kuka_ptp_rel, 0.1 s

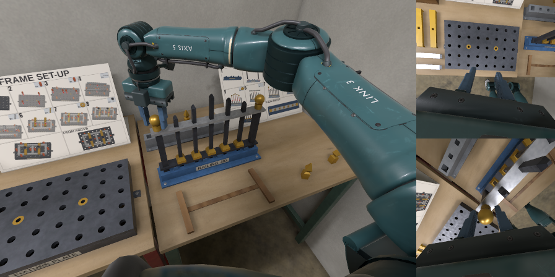R joints 99 11 -98 63 -78 88 89, 557 -45 245, 0 1 -100, -61 -79 -1, 41. L joints 138 71 -117 130 -81 82 47, 386 268 332, 34 -6 -94, -17 -99 0, 43. Torso joints 414. Base. Head -21 42. Camera 107 -30 569, 69 -26 -67, -35 -94 0

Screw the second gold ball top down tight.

R: PTP_REL {A1 -0.31, A2 0.10, A3 0.50, A4 0.16, A5 -0.60, A6 0.25, A7 -11.06}
